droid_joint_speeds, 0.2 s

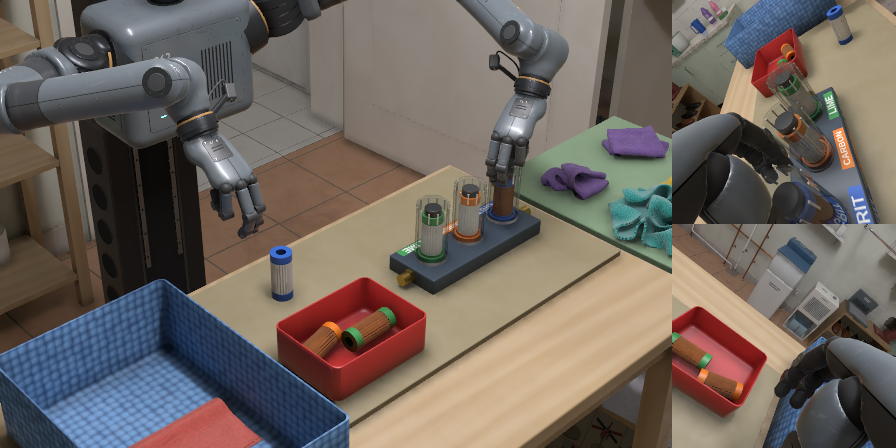R joints 68 87 -47 112 -101 75 -135, 536 -207 1078, 0 0 -100, 100 0 0, 48, tips 17 14 123, 26 79 125, 6 79 125, -13 40 67. L joints 95 85 -100 85 142 -61 -64, 590 348 980, -2 1 -100, -38 93 2, 50, tips 17 -13 124, 26 -79 125, 6 -80 124, -13 -40 60. Torso joints 611. Base. Camera 1738 -1019 1990, -64 54 -54, 65 76 -1

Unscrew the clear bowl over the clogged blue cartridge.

[0.00, -0.01, 0.00, -0.01, 0.00, 0.01, 0.00, 0.50, 0.000, 0.000, 0.000, 0.000, 0.000, 0.000, 0.000, 0.000, 0.000, 0.000, 0.000, 0.000, 0.61, 0.47, -0.74, 1.00, -0.96, 1.21, 2.15, 0.64, 0.000, 0.000, 0.000, 0.000, 0.000, 0.000, 0.000, 0.000, 0.000, 0.000, -0.003, -0.005, -0.001, 0.000, 0.000, 0.00]
